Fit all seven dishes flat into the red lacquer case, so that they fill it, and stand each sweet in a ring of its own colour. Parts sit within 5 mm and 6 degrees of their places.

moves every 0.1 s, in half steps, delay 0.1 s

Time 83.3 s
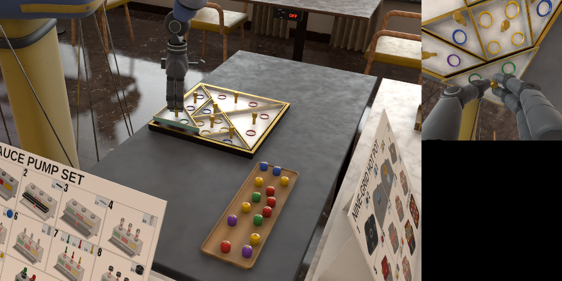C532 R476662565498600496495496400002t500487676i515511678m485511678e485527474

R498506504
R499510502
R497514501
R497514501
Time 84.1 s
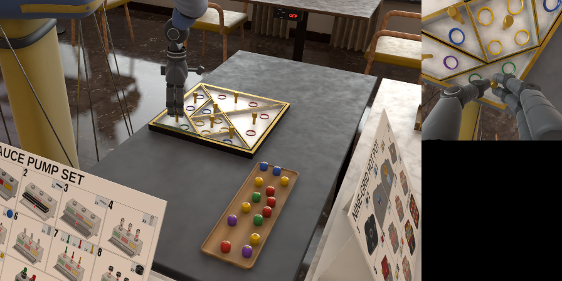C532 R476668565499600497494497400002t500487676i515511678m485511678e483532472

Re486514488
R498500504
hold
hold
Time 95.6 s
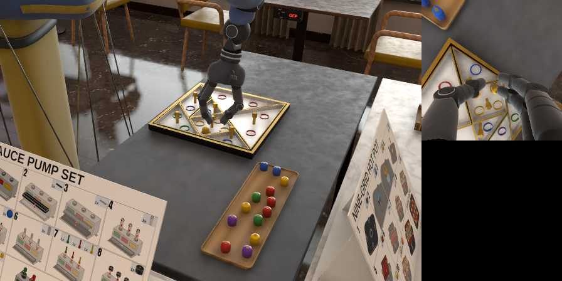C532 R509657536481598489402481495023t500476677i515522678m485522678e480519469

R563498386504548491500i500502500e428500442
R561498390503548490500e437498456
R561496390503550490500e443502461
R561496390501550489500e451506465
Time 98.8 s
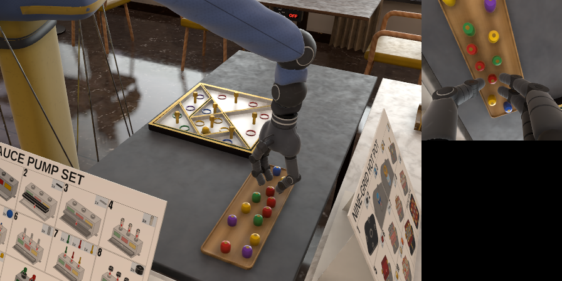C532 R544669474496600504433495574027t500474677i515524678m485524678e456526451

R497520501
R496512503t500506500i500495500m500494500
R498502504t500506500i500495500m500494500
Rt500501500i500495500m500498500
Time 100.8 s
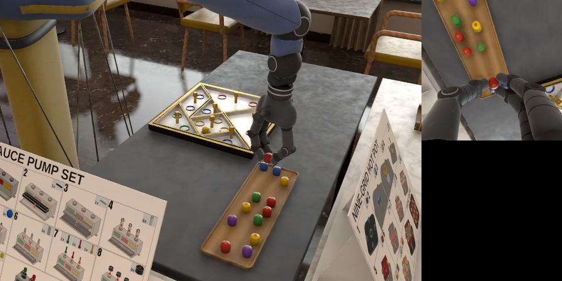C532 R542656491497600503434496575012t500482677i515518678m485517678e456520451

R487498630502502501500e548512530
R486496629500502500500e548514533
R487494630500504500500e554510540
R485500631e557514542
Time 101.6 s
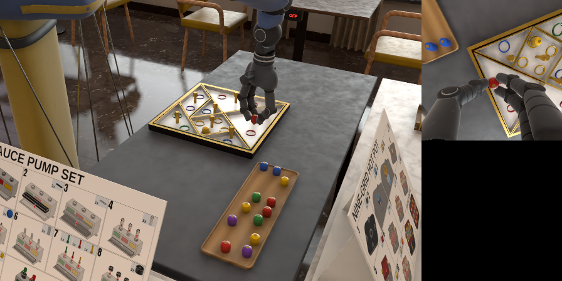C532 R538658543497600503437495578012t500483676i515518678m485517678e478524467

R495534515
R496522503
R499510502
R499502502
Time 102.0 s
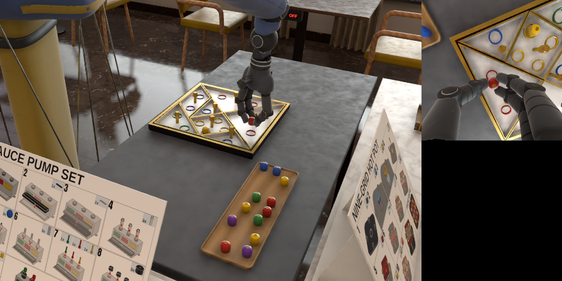C532 R537664549496600504437495578012t500483676i515518678m485517678e482528470

hold
R499498502
hold
hold
R497496501
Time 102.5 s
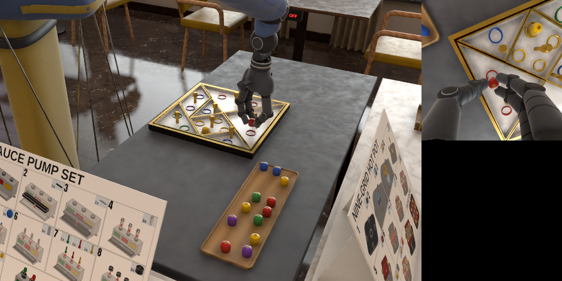C532 R537665549497600504437495578012t500483676i515518678m485517678e482529471

hold
hold
R497496501
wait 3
R497504501
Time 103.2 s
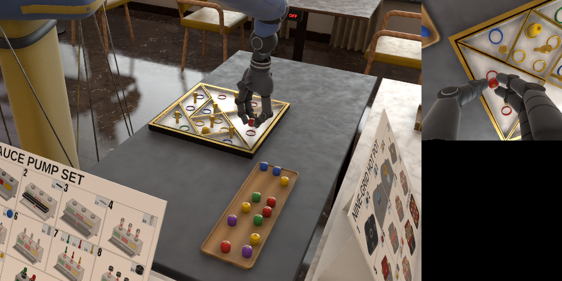C532 R537665549497600504437495578012t500483676i515518678m485517678e481529470

R496512500
R496518500
R497520501i500493497
R496518503
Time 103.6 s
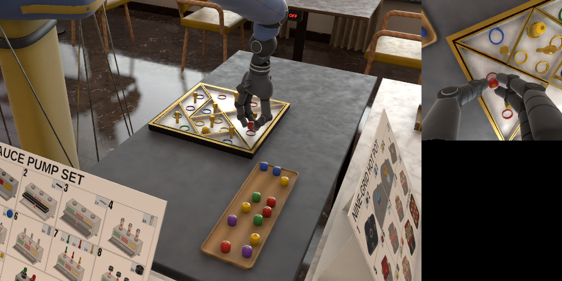C532 R537668548497600504437495578012t500483676i515518678m485517678e481530471

R496516503
R498510504t500505499i500496499m500496499
R499506502t500504499i500497499m500497499
Rt500501500i500499500m500499500
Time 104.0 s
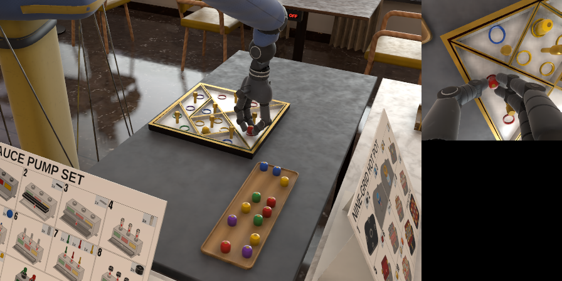C532 R537672549497600504437495578013t500482677i515518678m485517678e482533471

Rt500500499i500501500m500501500
Rt500498500i500502500m500502500
Rt500497500i500503500m500503500
Rt500497500i500503500m500503500
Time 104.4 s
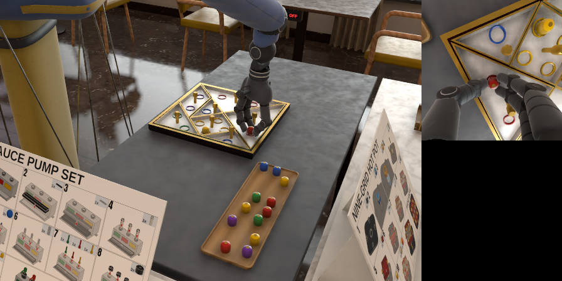C532 R537672548497600504437495578016t500480677i515519678m485518678e482533471

hold
Rt500498500i500501500m500502500
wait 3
R496490503
R498480504
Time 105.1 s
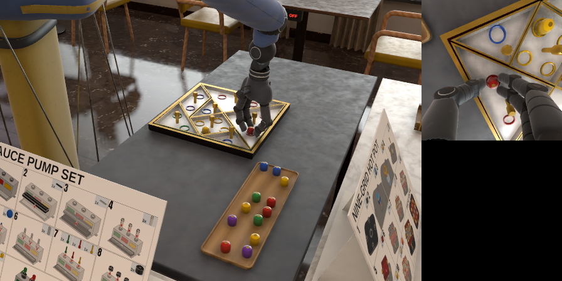C532 R537672548497600504437495578022t500477677i515522678m485522678e482533471

R499464502e496480494
R499450497500502500500e494470490
R497436474500506500500
R495436446500512500500
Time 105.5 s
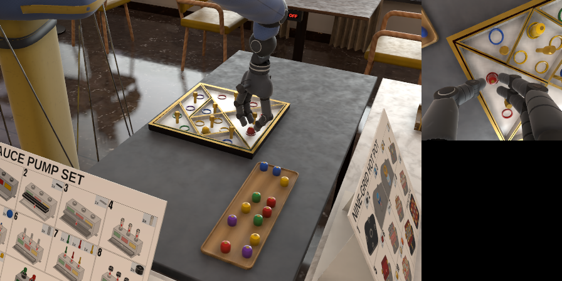C532 R537666548497600504438495578022t500477677i515522678m485522678e481529470

R494456412500522500500
R495482388499530502500t500498500i500502500m500502500
R493496378499532502500e431498450
R494498377500532500500i500502500m500502500e430494452
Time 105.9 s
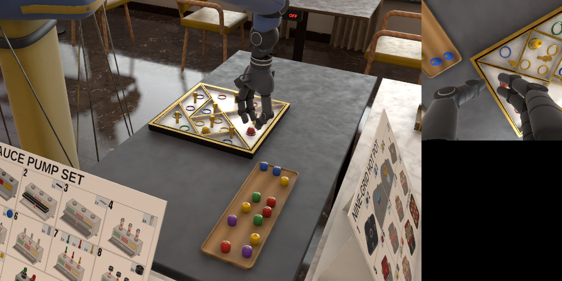C532 R536657531497600505450495586023t500476677i515522678m485522678e469524459

R494496381498534499500e434494458
R492498380498534499500e433502460
R492494380498532499500e439496465
R491498378500534500500
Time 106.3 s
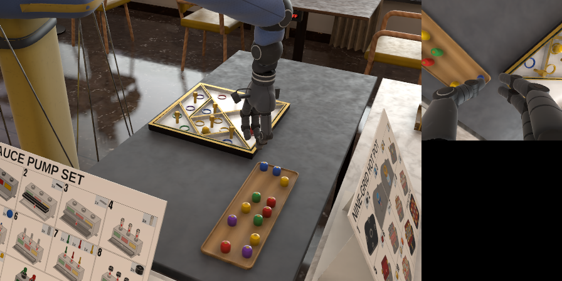C532 R535657505499600505472495596027t500475677i515524678m485524678e454523450

R493496378500534500500
R492502380498532499500
R494514399498526499500e470508488
R496526422498520499500e493508496
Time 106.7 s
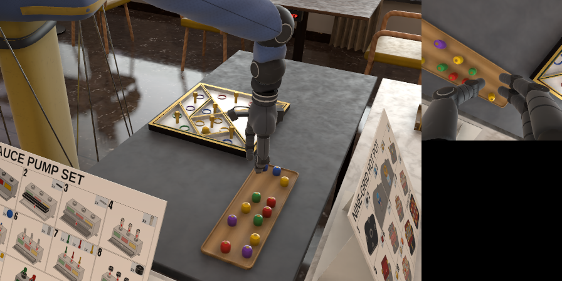C532 R533658479500600506496494600027t500475677i515524678m485524678e441523444

R497536456
R498536486
R497526501
R498510504498500499500
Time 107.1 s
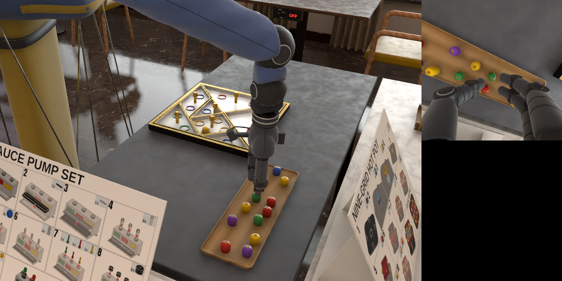C532 R533665468500600506505494600027t500475677i515524678m485524678e440525443

R496502503
hold
hold
hold
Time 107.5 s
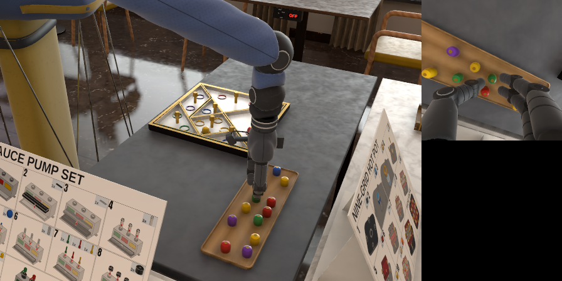C532 R533667468500600505505495600027t500475677i515524678m485524678e440526444

hold
hold
R500498504
hold
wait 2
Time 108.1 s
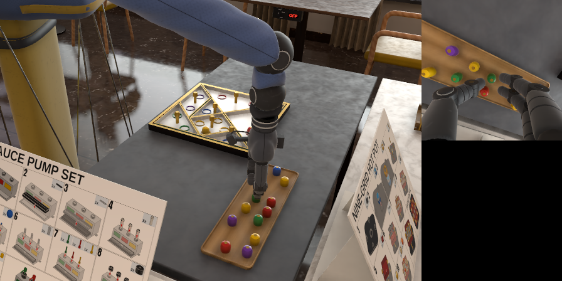C532 R533667468500600505505495600027t500475677i515524678m485524678e441526444

R497502501
R497510501
R499520502
R499524502t500505500i500496500m500495500
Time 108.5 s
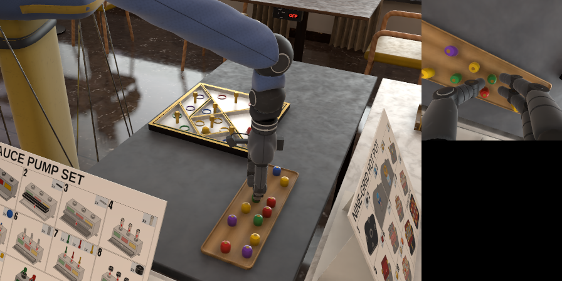C532 R533669468500600505505495600027t500475677i515524678m485524678e441527444

R499520502t500506500i500495500
R499514502t500506500i500495500m500494500
Rt500506500i500495500m500494500
R496502503t500506500i500495500m500494500
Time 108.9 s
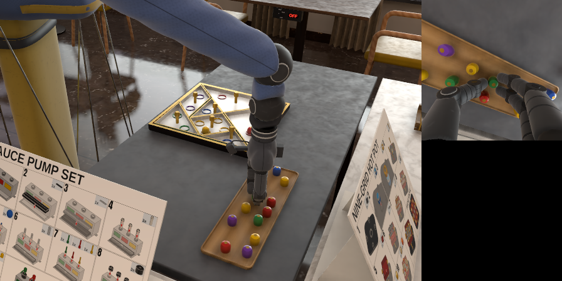C532 R533674468500600505505495600016t500481677i515519678m485518678e443529445

Rt500502499i500499499m500499499
Rt500504497i500497498m500497498
Rt500507497i500495498m500495498
Rt500509497i500494498m500494498
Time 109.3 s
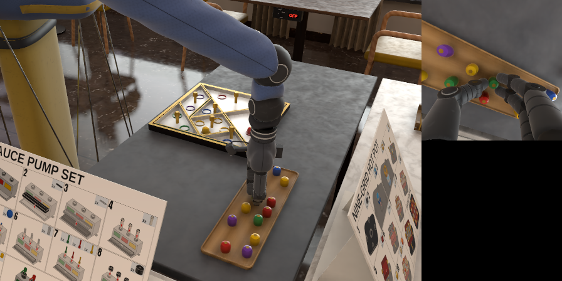C532 R533674468500600505505495600013t500482677i515519678m485517678e443529445

R499496502t500508497
hold
hold
R499490502
R499480502
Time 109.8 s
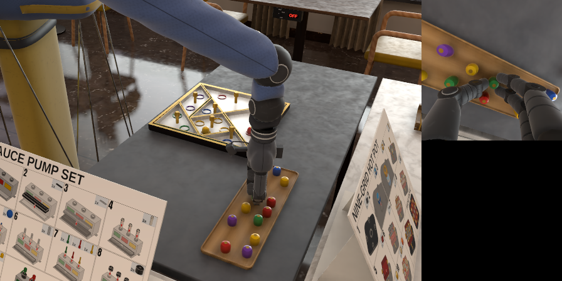C532 R533674468500600505505495600012t500483676i515518678m485517678e443529445

R497462501
R495444506
R486428524503504499500
R474422548504506497500e463472484
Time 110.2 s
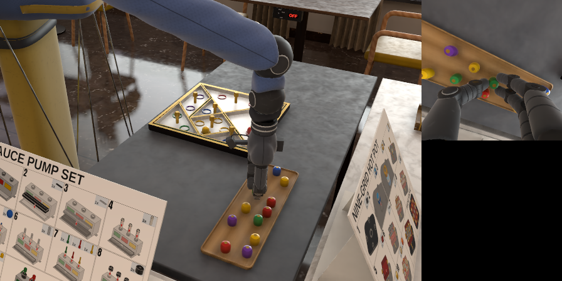C532 R533667468501600505505495600012t500483676i515518678m485517678e440527443

R456446576505510498500
R445472598506512496500
R438494608508512497500
R435498609509510495500
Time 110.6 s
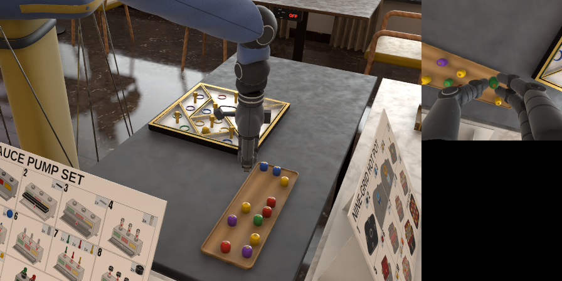C532 R525656482504600508511492599012t500483676i515518678m485517678e432523440

R434498610509510495500e473504491
R434498610509512495500
R436498611507512495500
R436498611507512495500
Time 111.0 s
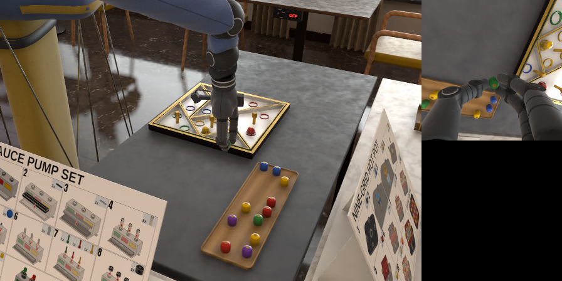C532 R512656505508599512519486597012t500483676i515518678m485517678e426524438

R436498611509512495500
R437498610509510495500e502512501
R435500609507510495500e513510504
R436498611508512493500
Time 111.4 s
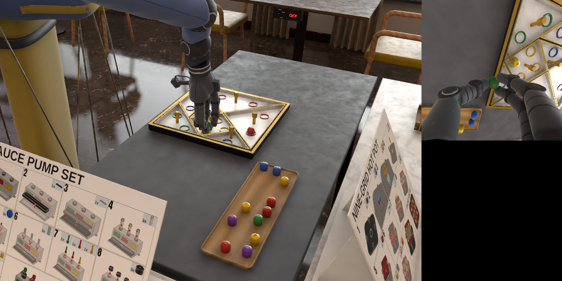C532 R499656528513598516527481595012t500483676i515518678m485517678e426527438

R437498610508512493500
R434496610507510495500
R437498610505510494500e550530520
R437500610505512494500e561538530
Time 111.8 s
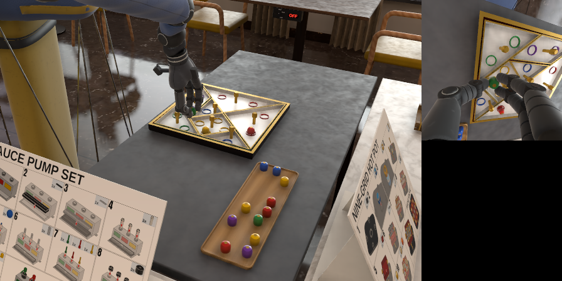C532 R486656551519596518534476591012t500483676i515518678m485517678e434532441

R442510599504508496500e560546532
R450520583504504497500e554546531
R468530551504502497500e525536521
R486536524e496530504
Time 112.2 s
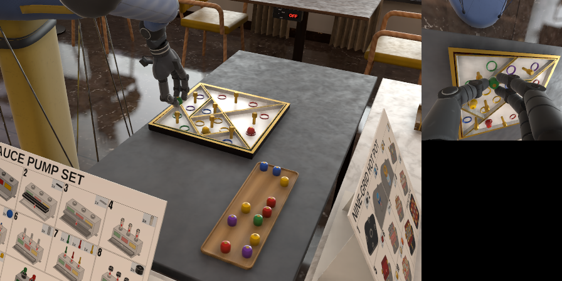C532 R475659571524595519538472588012t500483676i515518678m485517678e449542450

R496528504
R497512501
R500502500500500500500
R499500502
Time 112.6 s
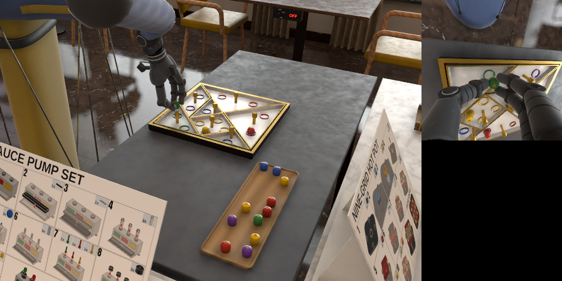C532 R473665574525595520538471588012t500483676i515518678m485517678e450546451

hold
hold
hold
hold
hold
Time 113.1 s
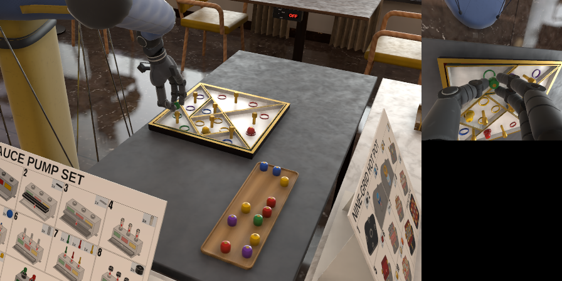C532 R473665574525595520539471588012t500483676i515518678m485517678e450546451

R497498501
hold
hold
R498498504
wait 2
R499504502t500506498i500494498m500493497
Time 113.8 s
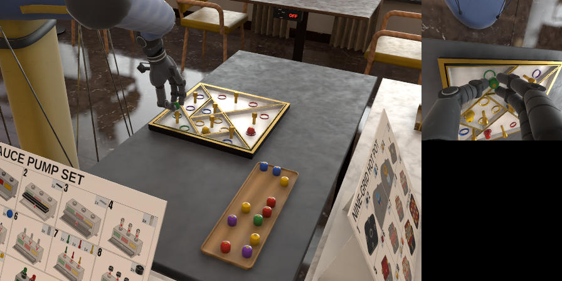C532 R473665574525595520539471588012t500483676i515518678m485517678e450546451

R498510499
R498516499
R497520501
R499520502
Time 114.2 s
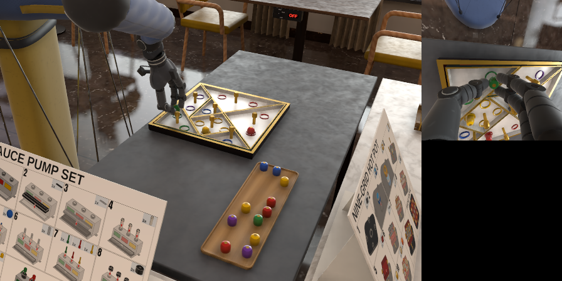C532 R473668573525595520539471588012t500483676i515518678m485517678e449548451

R499516502
R499510502
R498504504t500505498i500496498m500495498
Rt500502500i500499500m500498500
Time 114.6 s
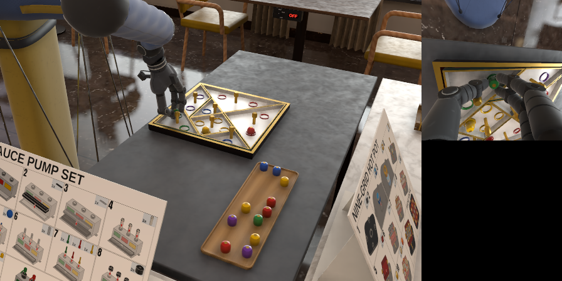C532 R473672573525595520538471588012t500483676i515518678m485517678e448550451

R498500504t500499500i500501500m500501500
Rt500497500i500502500m500502500
Rt500496500i500503500m500503500
Ri500503500
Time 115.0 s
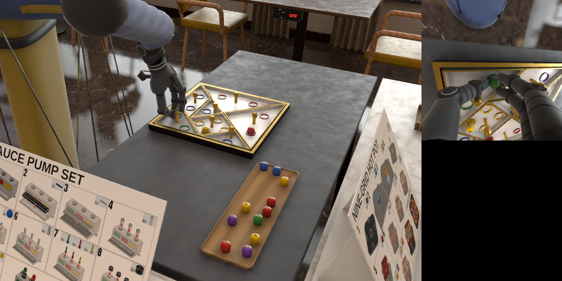C532 R473672573525595520538471588015t500482676i515520678m485519678e448550451

Rt500496501i500502500
Rt500495501i500499500
Rt500495501m500500499
Rt500494502
Rt500494502
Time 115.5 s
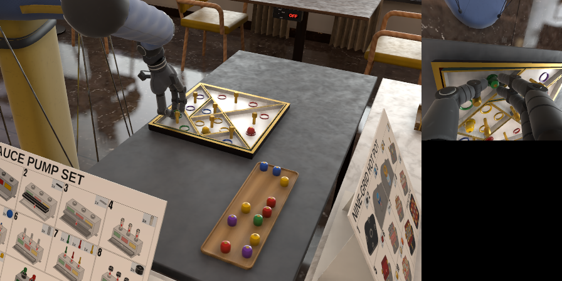C532 R473672574525595520538471588018t500480676i515521678m485520677e448550451

Rt500494502
Rt500494502
Rt500493502
R497494501
R497484501
R499464502t500495502
R501446498t500499500
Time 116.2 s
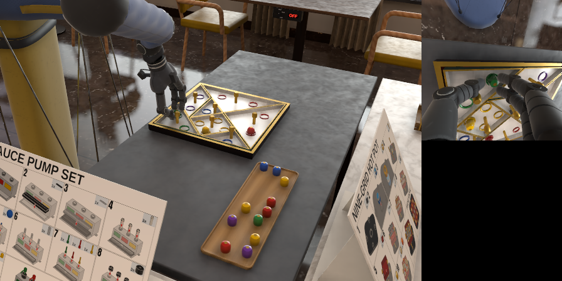C532 R473670573525595520539471588024t500474677i515521678m485520677e448550451

R513438473499502502500t500503499i500501500m500501500e478444476
R526440442498506504500m500501501
R540460410496510504500
R545482395495512506500t500499499i500503500m500503500
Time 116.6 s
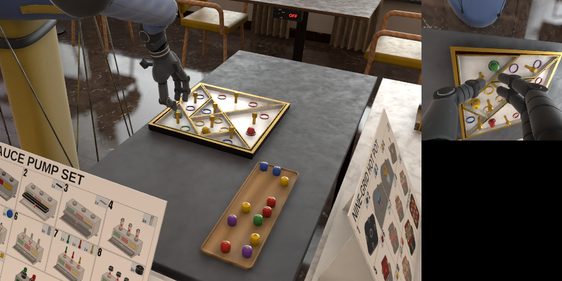C532 R477658565524595519541472587023t500476677i515521678m485521678e444540447

R553494388494514508500t500498500
R553498388496516509500m500502500e437460474
R553498388495516506500
R553496388495514506500
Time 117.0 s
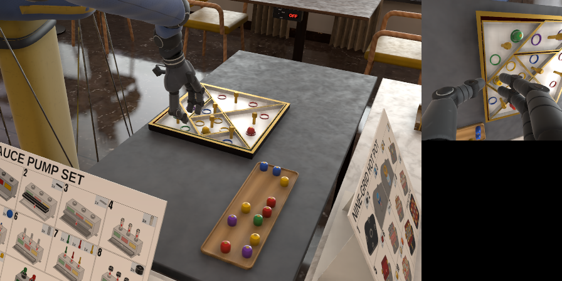C532 R488657541521597514552477582027t500475677i515524678m485524678e429531440

R549496386494514508500
R552496385496516509500
R552498385496516509500
R552498385495516506500e485484495
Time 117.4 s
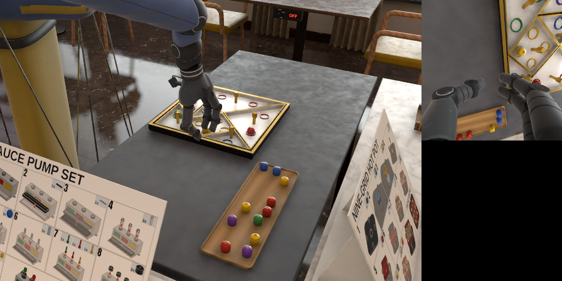C532 R499657516516598510561482577027t500474677i515524678m485524678e419527436

R551496387495514506500
R552494390496514507500
R551496387496516509500
R551498387496516509500
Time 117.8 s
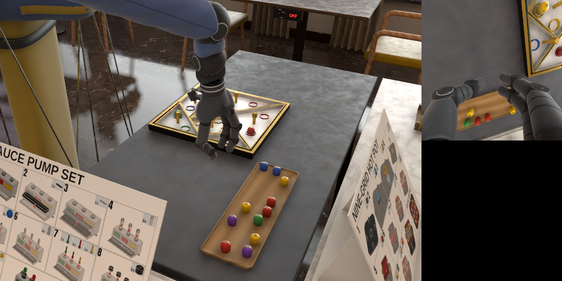C532 R510657491511599507570487570027t500474677i515524678m485524678e417525436

R553498388496514509500
R550500389495514506500e538498510
R546510398496512504500e539498510
R537522416496508504500
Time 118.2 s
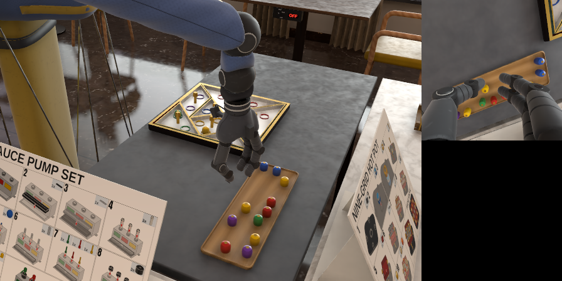C532 R521658467506600504578493562027t500474677i515524678m485524678e422524437

R521534452496504503500
R509538482
R498528499
R496512503
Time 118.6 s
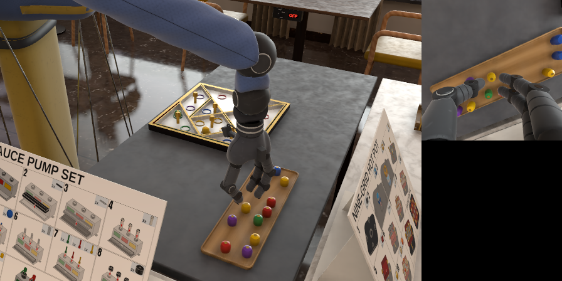C532 R525666458503600504580495560027t500474677i515524678m485524678e428526439

R498502504
hold
hold
hold
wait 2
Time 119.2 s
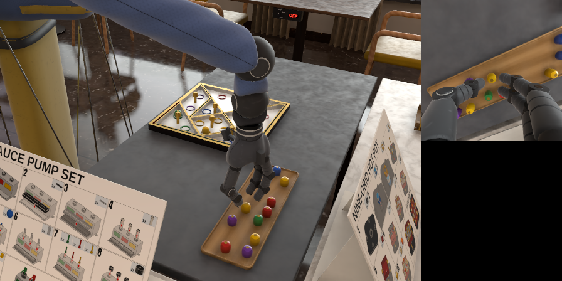C532 R525667458504600503580495560027t500474677i515524678m485524678e429527439

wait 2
R496504503
R496512500
R496520500
R497524501t500504500i500496500m500496500
R498522504t500505500i500495500m500495500
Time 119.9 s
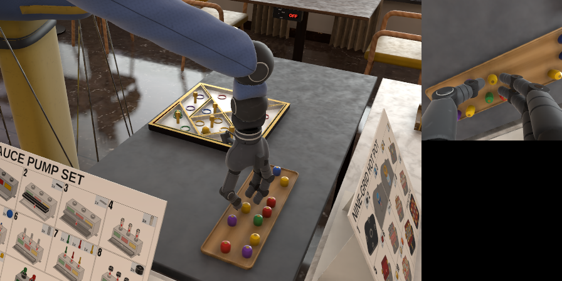C532 R525670458504600503580495560027t500474677i515524678m485524678e429528439

R498516504t500505500m500495500
Rt500505500i500495500m500495500
R497500501t500505500i500495500m500495500
Rt500501500i500495500m500499500
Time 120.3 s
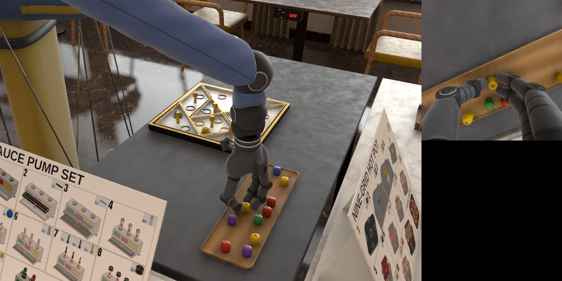C532 R525674458504600503580495560016t500480677i515519678m485519678e431530440

Rt500502499i500499499m500499499
Rt500504498i500497499m500497499
Rt500506497i500497498m500496498
Rm500496499
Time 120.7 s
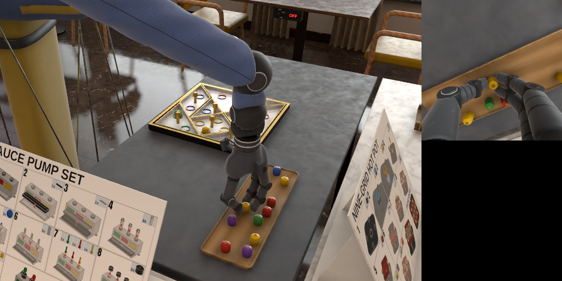C532 R525674458504600503580495560013t500482677i515517678m485517678e431530440

Ri500496499
Rt500505499
R499488502i500496499
R499476502
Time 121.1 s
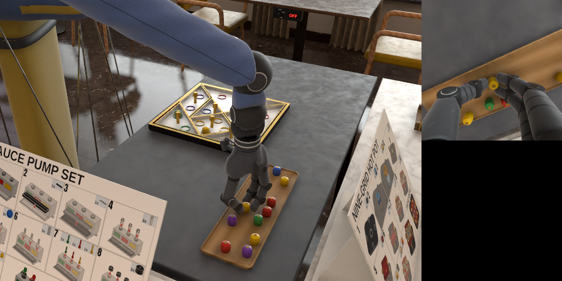C532 R525674458504600503580495560012t500483676i515517678m485517678e431530440

R499454502
R497434510501502498500e486478493
R492424539500504496500
R490428571500506496500t500506498i500495498m500495498
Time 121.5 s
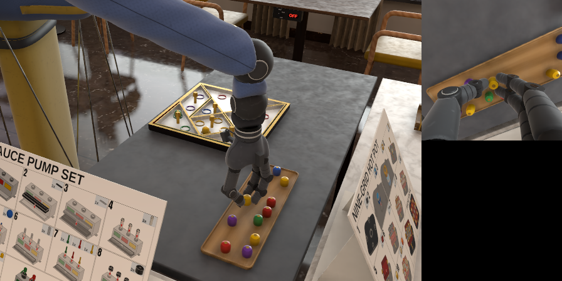C532 R525666458505600503580494560012t500483676i515517678m485517678e427527439

R484454601500506496500i500494498
R485478622501508494500t500507497
R482496627501508494500e513508504
R483498630502508492500e525502508
